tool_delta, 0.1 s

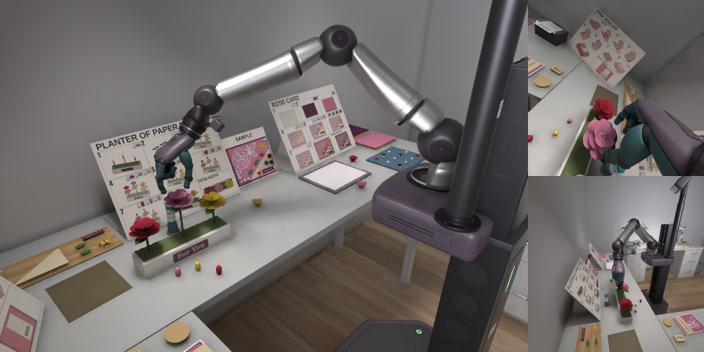R -236 444 853, -2 100 -6, -83 -5 -55, 29, tips 15 16 125, 15 77 126, 6 44 74, -10 40 65, -21 39 59. Base. Camera 645, -1 44 90, 100 2 0

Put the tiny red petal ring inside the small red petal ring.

R495470465501500505498t499500500i500499500m500500501r500500501l500500501 B500500500
